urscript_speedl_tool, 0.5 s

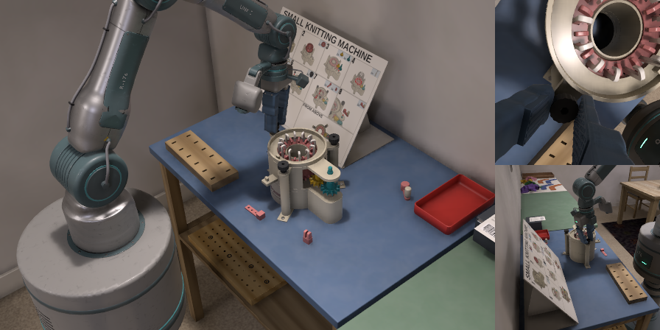R -18 996 1364, -9 98 -16, -50 -18 -85, 24. Base. Camera 1160, -5 63 77, 100 8 0

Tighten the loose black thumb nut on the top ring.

speedl(in_tool([-0.022, -0.012, -0.002, 0.01, -0.41, 2.19]), a=5)
rq_move(214)
set_base([0.000, 0.000, 0.000])
